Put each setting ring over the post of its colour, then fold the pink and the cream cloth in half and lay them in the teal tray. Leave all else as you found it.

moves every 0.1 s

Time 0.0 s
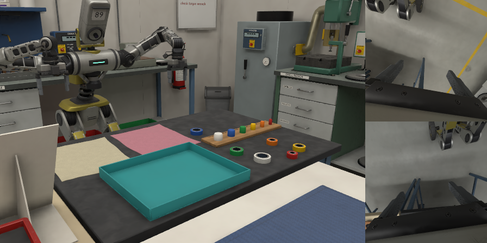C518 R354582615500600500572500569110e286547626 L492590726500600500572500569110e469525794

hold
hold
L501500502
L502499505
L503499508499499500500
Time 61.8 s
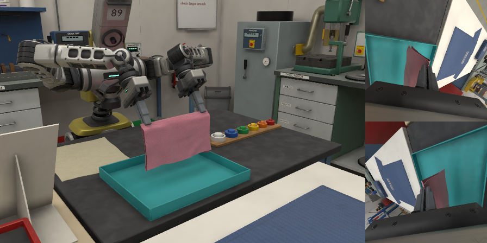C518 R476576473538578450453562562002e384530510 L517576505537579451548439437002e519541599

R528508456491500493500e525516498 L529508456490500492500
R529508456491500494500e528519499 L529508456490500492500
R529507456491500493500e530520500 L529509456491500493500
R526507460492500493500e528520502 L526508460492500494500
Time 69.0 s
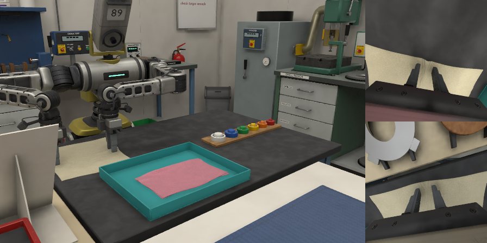C518 R390620508499600500445500583024e321558527 L433620537500600500556500417023e493563577

R500501499500500500492
R500501499500500500492 L500505500500500500492
R500501499501500500492
R500501500501500500493 L500505500500500500493
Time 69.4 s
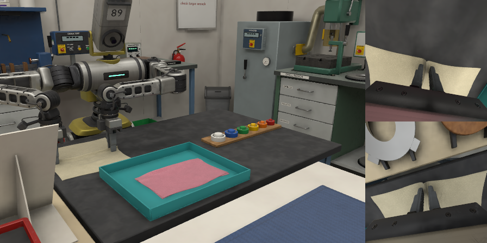C518 R390620508499600501444499583008e321558527 L433620537500600500556500417009e493563577

R500501500500500500495
R500501500500500500497 L500505500500500500497
hold
R500501500500500500497 L500505500500500500497
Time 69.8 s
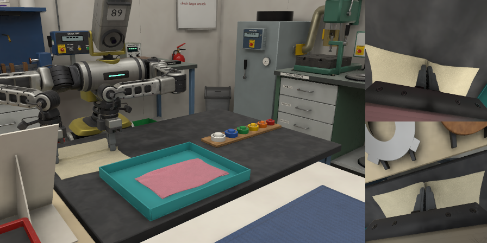C518 R390620508499600500444499583002e321558527 L433620537501600500556500417002e493563577

hold
hold
R500497500 L501500499
R500491500 L501495499
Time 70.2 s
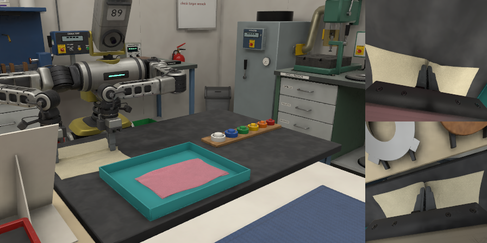C518 R390619508499600500444499583002e321558527 L433619536501600500556500417002e493563577

R500484499 L500487500
R500481499 L500481501
R500483500 L500482500
R500487500 L500487500
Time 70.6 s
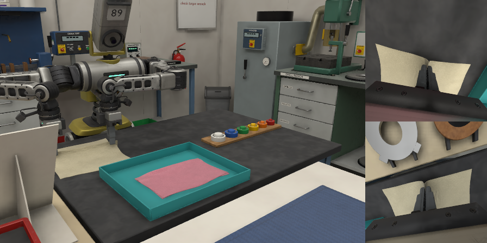C518 R390612508500600500444499583002e321557527 L433612537500600500556499417002e493560577

R500493500 L500493500
hold
hold
hold
R501492499 L501492500
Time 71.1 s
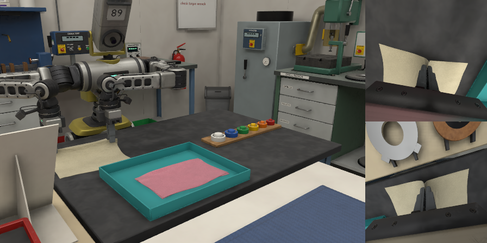C518 R390610508499600500444499583002e321557527 L433611537501600500556500417002e493559577

R503482499500500499500 L503481500
R505469498 L506467499501501500500
R507459498 L508457498
R510453497 L511452498e502473504
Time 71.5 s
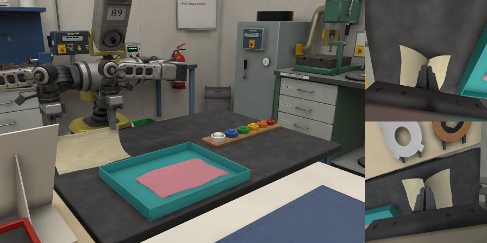C518 R393595507501600500444500583002e323554526 L436596536500600501555500416002e493553578

R513453497 L514452498e505467508
R520456495499500500500 L521455496499500500500e508466511
R528461493497500499500 L528460494497499498500e511471513
R538471490493499496500 L537470492494498495500e516480515
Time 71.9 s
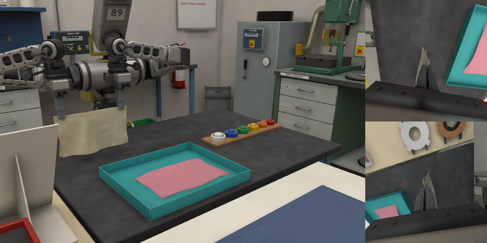C518 R403577505502600497444503583002e332543520 L446577534502600497556496417002e496539582

R545480488490498493500 L544480491491498493500e521487517
R550489486489497492500 L548488490490498492500e524491519
R552494485489498492500 L550493489490498493500
R552497483489498492500 L549497487490498493500
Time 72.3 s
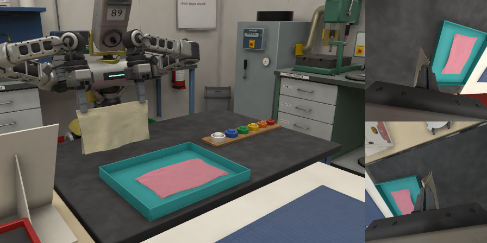C518 R424572499513598482443522579002e345534515 L466572529512598483557479421002e506535589

R551499480490498492500 L549499485490498492500
R549501477490498493500 L547500481490498492500
R548502474490498493500 L546501477491498493500
R546503471490499493500 L545502473491499493500
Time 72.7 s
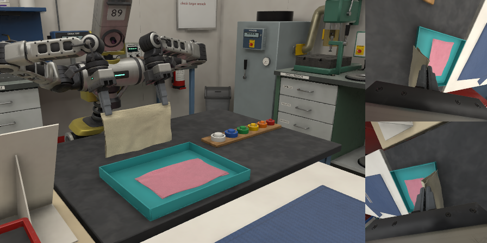C518 R445572489523593470444538574002e359531512 L487572521523593470556462426002e513537595

R543505468491500493500e529499495 L543504470491500493500
R540507466491500493500e528501496 L540505468491500493500
R539508464491500493500e528505496 L539507466492500494500
R538509463491500493500e529508496 L538507464492500494500
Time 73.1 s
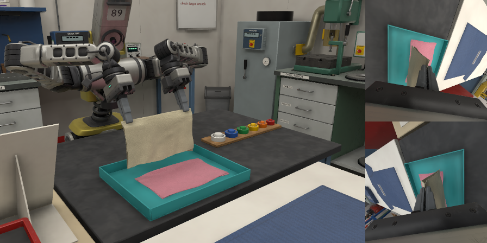C518 R463575475531586459448551568002e373531510 L504575507531586459552449431002e515540595

R538509462491500493500e529509497 L538508464491500494500
R537509462491500493500 L537507464491500493500
R537509462491500494500 L537507464492500493500
R536509462491500494500 L536507463492500494500
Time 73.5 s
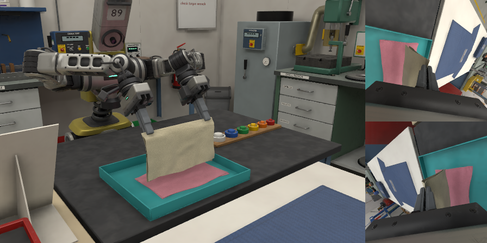C518 R479578460539577450453563562002e387536509 L520578491539577450546437438002e512545590

R535508464491500494500 L535507465491500494500
R528506471492500495500 L528505473493500495500
R518506481494500497500 L518504482495500496500
R503507495497500498500e502502500 L504505495
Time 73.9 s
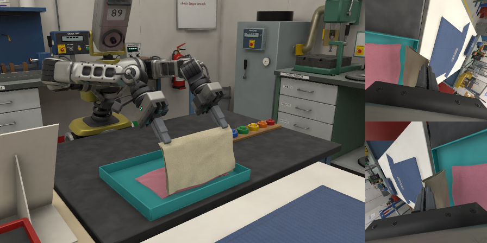C518 R490580450543570443457571556002e399542510 L531580482544570444542429444002e505550584

R491511508 L492511508
R483516519 L483516520
R479523525 L479521527500500501500e527502522
R480526525502500502500 L480525527502500502500e521503519
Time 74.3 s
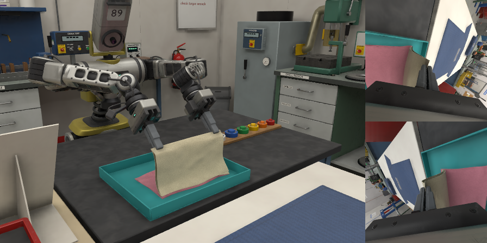C518 R483588459544570443458572555002e390541508 L524588490544570443542429444002e514551591

R481526523503500503500 L482527524503500503500e515507514
R482527522503500503500 L483528523504500503500e511508510
R483528522503500503500 L483527523504500503500
R483527522504500503500 L483527522504500503500
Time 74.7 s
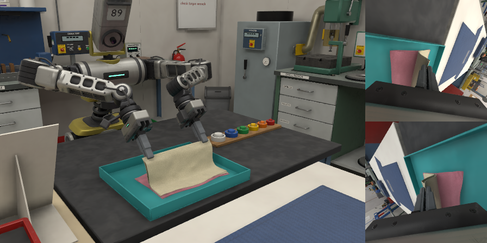C518 R475600469541574447455567559002e384543506 L517599500540575447545433440002e520554596

R482527521504500503500 L483527522504500503500
R482528522503500502500 L483527522504500502500
R483527522503500502500e490506498 L483526522503500502500
R484522521503500502500e492503499 L484523522502500502500
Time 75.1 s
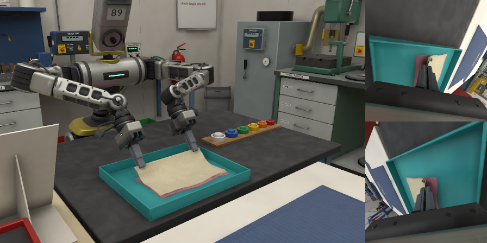C518 R468611478538578450453563562002e378546505 L509611510538578450547438437002e522559600

R485517520502500502500 L485518520502500501500
R486513517 L487513518
R489509513 L490508514
R494504508 L494504508
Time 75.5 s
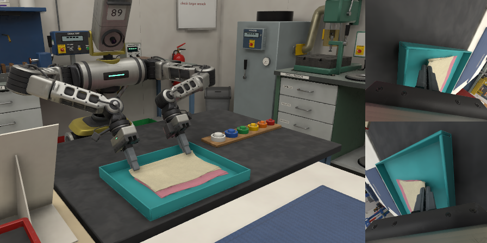C518 R463616485538579451452562563002e375547505 L504616517537579451547439436002e524561602

hold
hold
hold
hold
R500500500500500500511 L500500500500500500511
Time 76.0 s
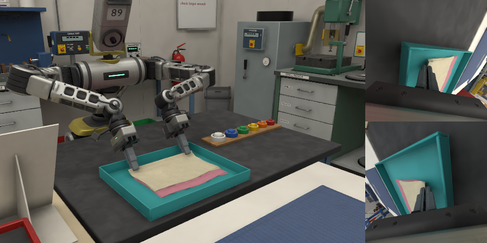C518 R462616485537579451452561563008e374547505 L504616517537579452547439436002e524562602

hold
R500500500
L500500500
R500498500 L500498500
R497492500502501501500 L501492503501500501500
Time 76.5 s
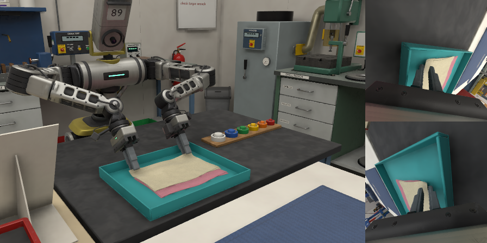C518 R462616485537579451452561563013e374547505 L504616517537579452547439436013e524561602

R493483502503501502500e497496502 L501483508502499503500e504487505
R488473507505500504500e488483504 L497473514505499505500
R482467514508500506500e486476506 L491467521508500506500
R474468524510500508500 L484468531510500508500
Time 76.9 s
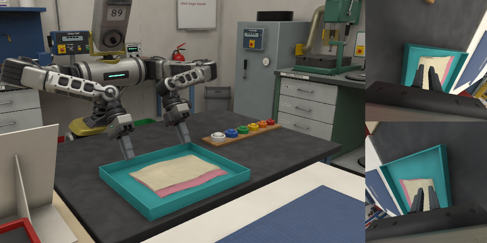C518 R457605488532584457449554568013e370541506 L502605523532585457551447433013e526554605

R469474532512500510540 L478474538512500509540
R468478537513500510540 L473477540513500510540
R469478539513500510540 L471478540513500510540
R470479539513500510540e487487507 L471479540513500509540
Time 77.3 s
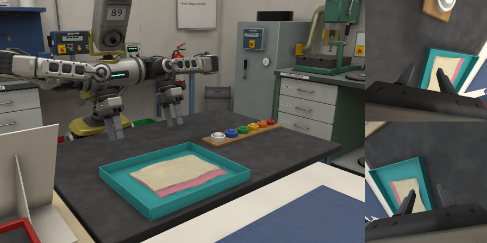C518 R444595503520594473443533575055e362535509 L492595539520594473557467425055e528549609

R472480537512500510535e490488507 L472480537512499509535
R478485529510500508500e493492505 L478485528510499507500
R486491518507500505500 L486491518507500505500
R493495509 L493496509
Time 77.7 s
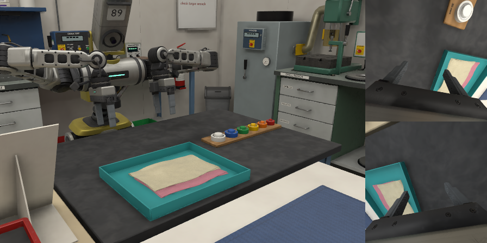C518 R435588515510599487440516579090e358532511 L482588552510599487560483422090e527545609

R498499503501500501500
hold
hold
hold
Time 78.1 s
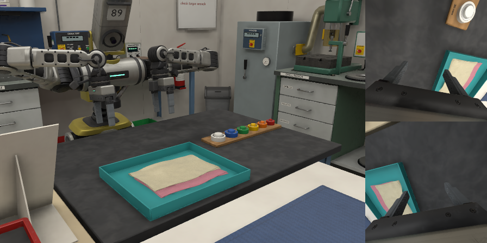C518 R434588516509599488440515579090e358532511 L482587552509599488560484422090e527545609

R500500500
hold
hold
hold
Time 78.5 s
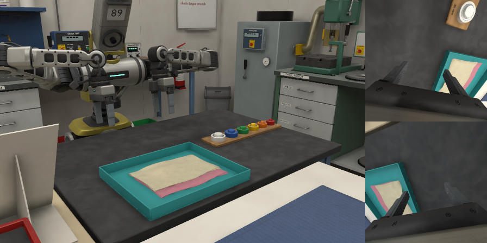C518 R434588516509599488440515579090e358532511 L482588552509599488560485422090e527545609

hold
hold
hold
hold
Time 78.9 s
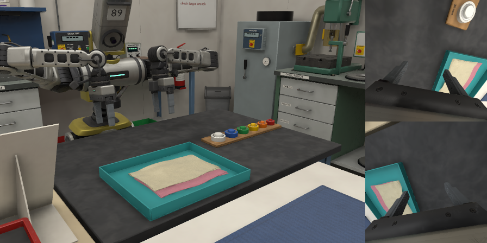C518 R434588516509599488440515579090e358532511 L482588552509599488560485422090e527545609

done
